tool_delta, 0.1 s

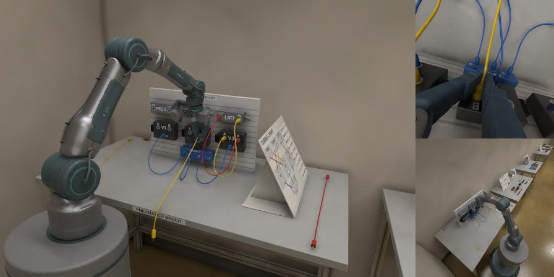R -29 443 1347, 10 97 22, -91 0 40, 9. Base. Camera 593, 1 31 95, 100 -3 0

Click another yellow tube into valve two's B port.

R493499498500498499491 B500500500
